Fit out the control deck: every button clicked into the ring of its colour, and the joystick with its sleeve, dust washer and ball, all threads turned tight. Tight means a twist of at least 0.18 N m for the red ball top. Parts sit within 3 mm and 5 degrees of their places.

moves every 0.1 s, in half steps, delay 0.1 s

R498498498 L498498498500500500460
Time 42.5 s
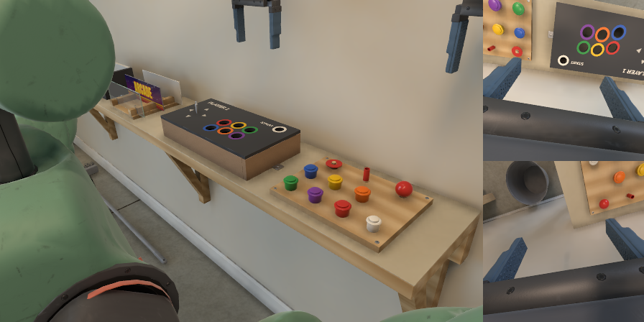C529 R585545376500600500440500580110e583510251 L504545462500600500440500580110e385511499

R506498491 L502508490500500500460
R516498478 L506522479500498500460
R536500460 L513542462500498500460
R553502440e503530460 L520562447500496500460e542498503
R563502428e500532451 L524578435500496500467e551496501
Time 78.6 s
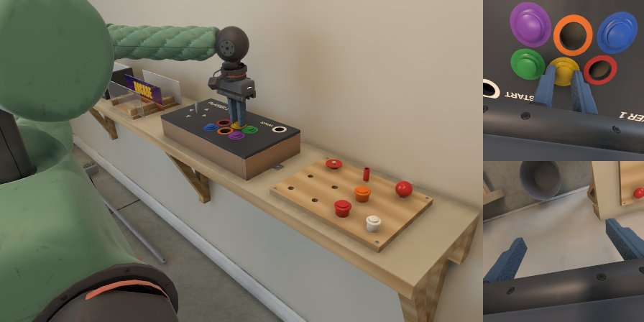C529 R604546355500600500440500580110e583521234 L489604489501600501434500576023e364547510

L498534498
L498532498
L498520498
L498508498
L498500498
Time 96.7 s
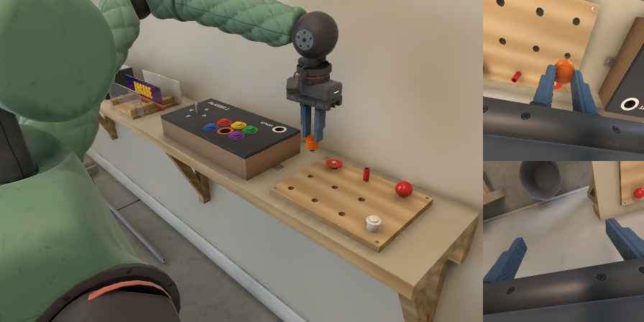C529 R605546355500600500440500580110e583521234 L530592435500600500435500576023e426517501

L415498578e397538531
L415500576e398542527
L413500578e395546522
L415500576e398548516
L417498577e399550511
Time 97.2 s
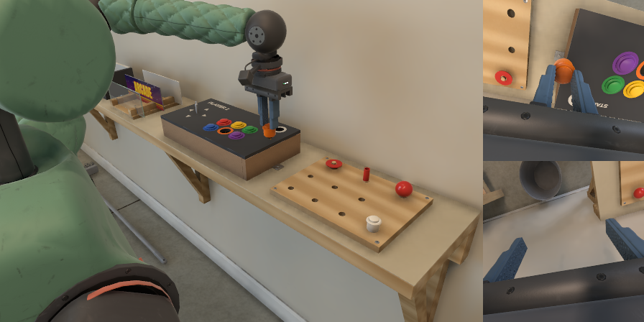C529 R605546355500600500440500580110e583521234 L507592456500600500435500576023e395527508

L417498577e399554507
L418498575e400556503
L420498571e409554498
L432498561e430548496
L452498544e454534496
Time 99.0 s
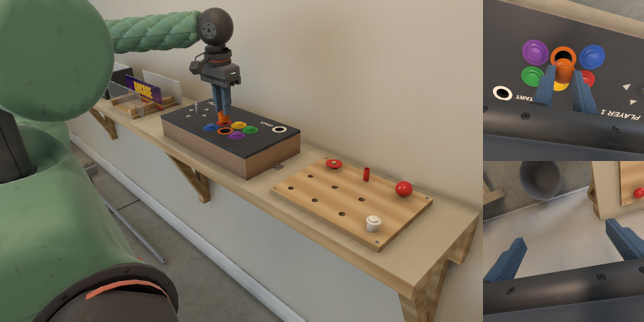C529 R605546355500600500440500580110e583521234 L480592481500600500435500576023e357548508

L498532498
L498530498
L498526498
L498522498
L498520498
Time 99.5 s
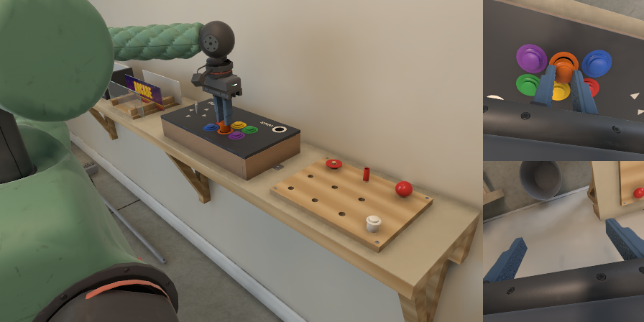C529 R605546355500600500440500580110e583521234 L480600481500600500435500576023e357551509

L498520498
L498520498
L498520498e510496502
L500524498
L500532498
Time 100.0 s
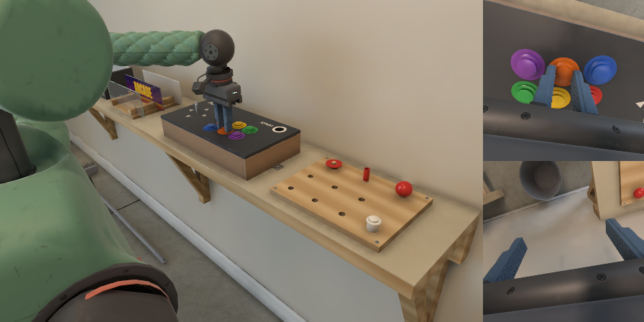C529 R604546355500600500440500580110e583521234 L480604481500600501435500576023e357552509

L500534498
L498532498
L498520498
L498508498
L500500498
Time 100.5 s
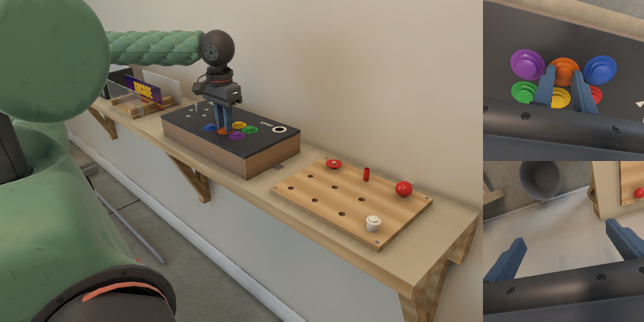C529 R605546355500600500440500580110e583521235 L480604481500600501435499576023e357552509

L500494498
hold
L500492498
hold
hold
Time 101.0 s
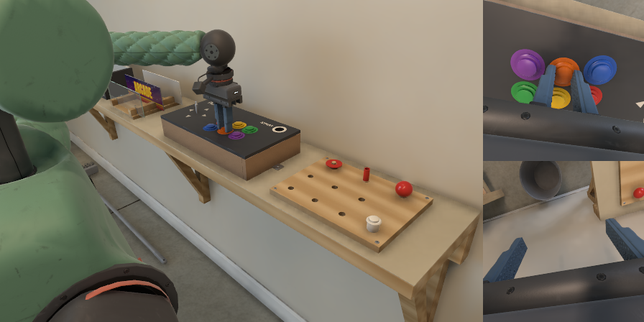C529 R605546355500600500440500580110e583521234 L480604481499600500435499576023e357552509

L500492498500500498510
L500492498500500498507
hold
hold
L501490494
L506476489
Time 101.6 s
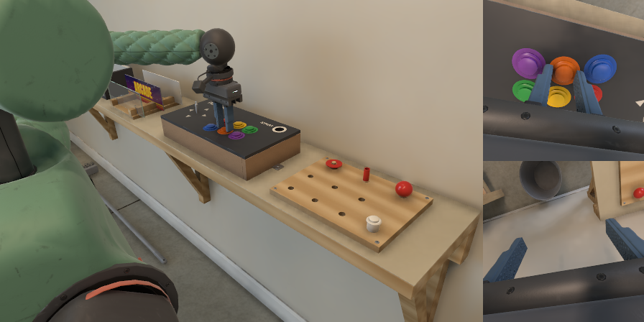C529 R605546355500600500440500580110e583521234 L480604481500600500435500576030e357552509

L519466471
L538466446e566450506
L554476426500500500494e588438505
L563488418e599438505
L564496412e607442503
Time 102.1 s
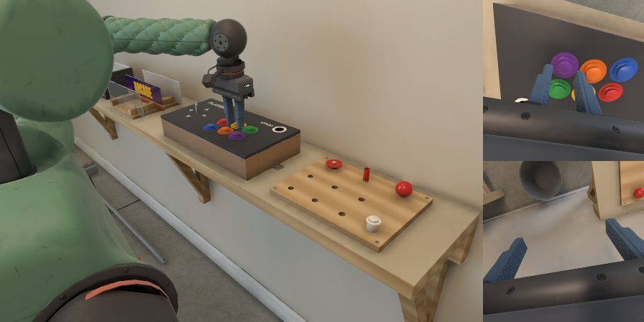C529 R605546355500600500440500580110e583521234 L490597469500600500435500576024e368543510

L564500412e612448499
L564500412e617452494
L564500412e620454489
L562500415e617460484
L564500412e619462480
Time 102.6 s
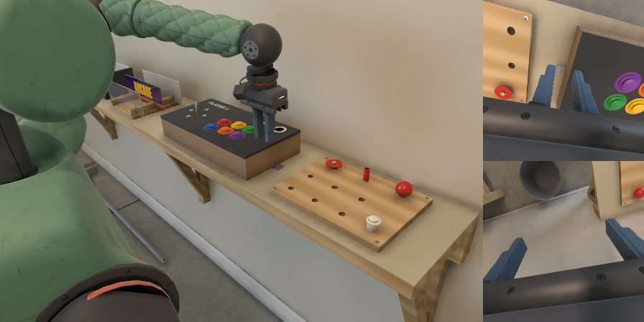C529 R605546355500600500440500580110e583521234 L508598446500600501435499576024e396528509

L564502412e620466474
L564500414e617472470
L564500416e616476466
L564502416e614480461
L562502415e611482459
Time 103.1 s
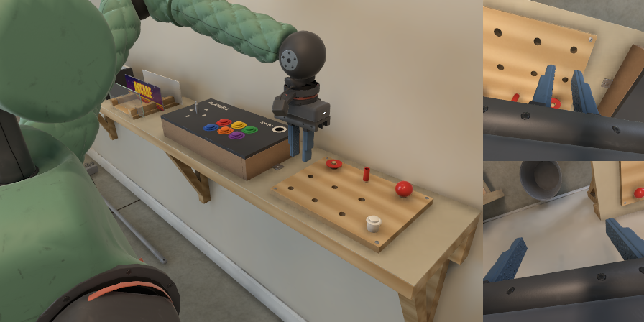C529 R605546354500600500440500580110e583521234 L526598422500600501435499576024e427517501

L562500413e612486453
L562500415e606490450
L564500414e607494444
L561502417e601498445
L558502423e593502445
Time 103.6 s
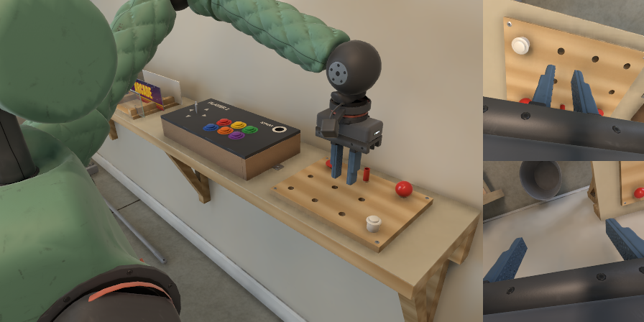C529 R605546354500600500440500580110e583521234 L543599399500600501435499576024e455512487

L548506435e580506451
L532510455e557510465
L517508475
hold
L498498500
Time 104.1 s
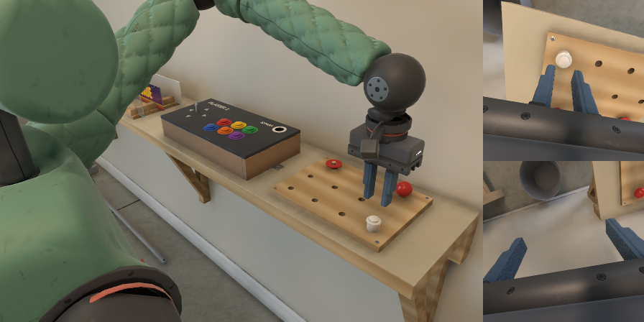C529 R605546355500600500440500580110e583521234 L554602386500600500435500576024e471511476

hold
hold
hold
hold
L496498501
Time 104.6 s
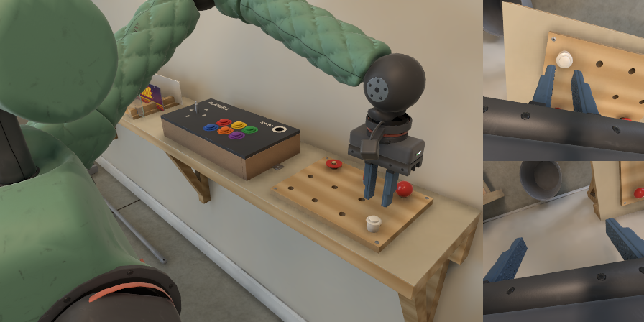C529 R605546354500600500440500580110e583521234 L554602386500600500435500576024e472511476

hold
hold
hold
L498512502
L498530502
L496540499
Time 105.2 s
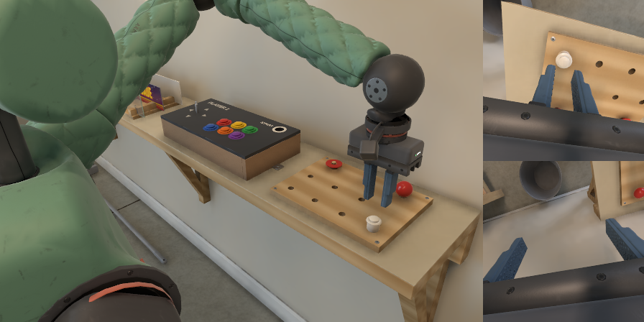C529 R605546355500600500440500580110e583521234 L553603386500600500435500576024e472512476

L496540499
L498534502
L498522502
L498508500
hold
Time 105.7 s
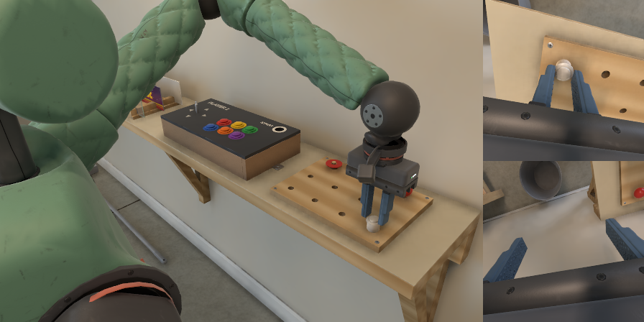C529 R605546355500600500440500580110e583521234 L553613386500600500435500576024e475516477

L496498499500500500485
Le509506497
hold
hold
hold
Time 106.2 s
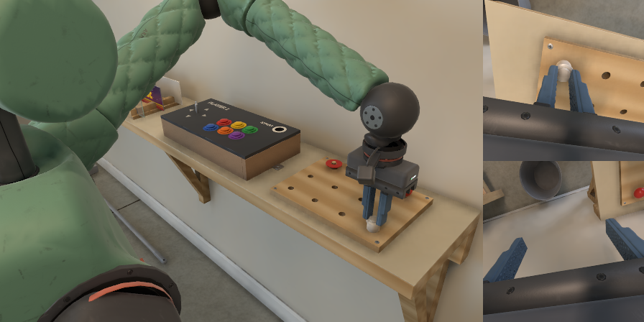C529 R605546355500600500440500580110e583521234 L553613386500600500435500576017e475516477

hold
L498496502
L498480502
L498460502
L495432507e482480501
L489414518e466474506
L478420547e449484525
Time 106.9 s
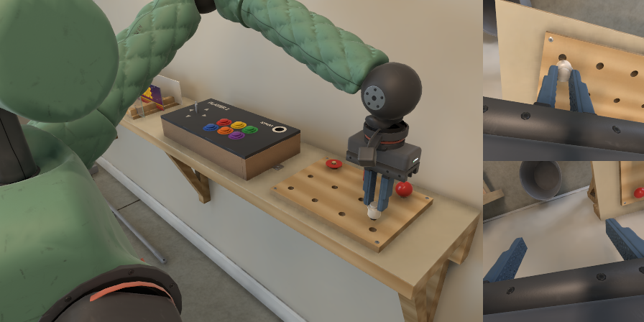C529 R605546355500600500440500580110e583521234 L553603388500600500435500576017e472513477

L469438574e434498543
L461462595e426510554
L458480600e425520556
L458494600e428526552
L458498602e426530550
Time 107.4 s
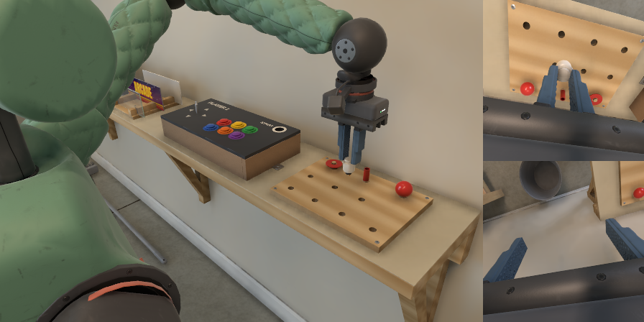C529 R605546355500600500440500580110e583521234 L544592409501600500435501576017e452511488

L458498602e425532548
L458498602e425532544
L457498604e424534541
L458498600e429536536
L458498600e429536532
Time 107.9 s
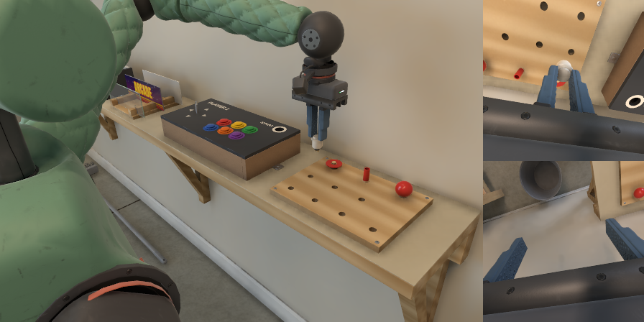C529 R605546355500600500440500580110e583521234 L534592437500600500435500576017e428518501

L458498602e428536528
L458498602e431534524
L458498600e435534521
L460498599e438534518
L462500591e447532513
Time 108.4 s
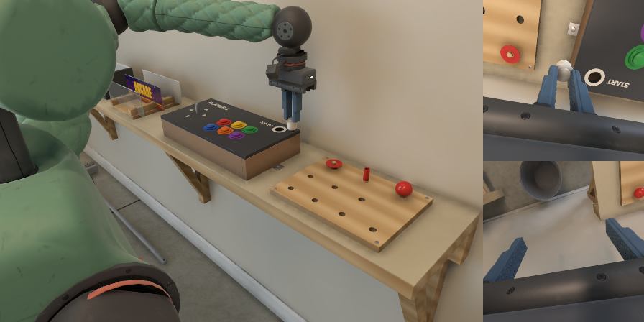C529 R605546355500600500440500580110e583521234 L523592464500600500435500576017e406527508

L469498572
L480498547
L490498523
hold
L498496498
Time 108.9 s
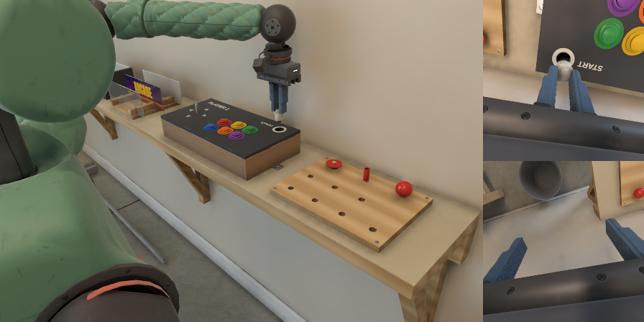C529 R605546355500600500440500580110e583521234 L517592478500600500435500576017e395533510

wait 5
L498498498
hold
hold
hold
L498510500
L498524500
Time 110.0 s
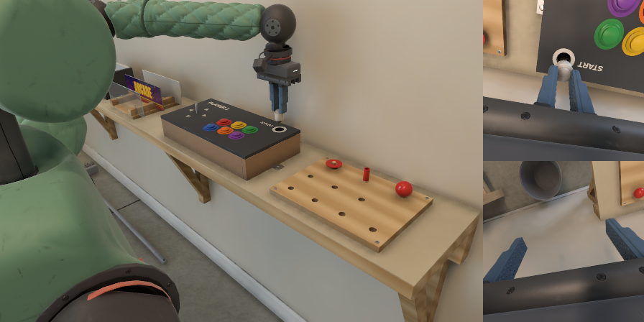C529 R605546355500600500440500580110e583521234 L517592478500600500435500576017e395533510

L498532500
L498530500
L498528500e513508504
L498522500e514504502
L498518498
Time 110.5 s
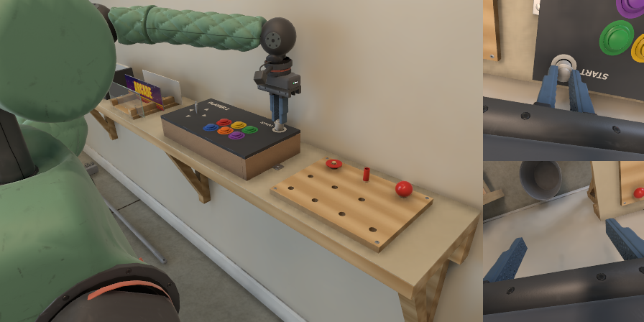C529 R605546355500600500440500580110e583521234 L517600478500600500435500576017e396535511

L498520498
L498520500
L498522500
L498526500
L498534500
